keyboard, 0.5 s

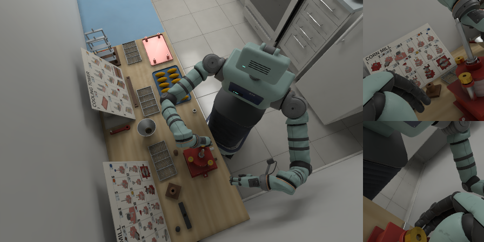R 84 905 250, 0 100 0, 100 0 9, 23, tips 13 20 104, 17 56 105, 4 55 106. L 223 866 84, -32 91 27, 93 25 28, 32, tips 13 -17 105, 18 -62 105, 3 -61 105. Base. Camera 1047, -3 92 39, 100 3 0

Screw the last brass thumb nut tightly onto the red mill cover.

R> s1 x19 thumb 2 21 -6 index 0 -10 -4 middle 0 -6 -3 L> x1
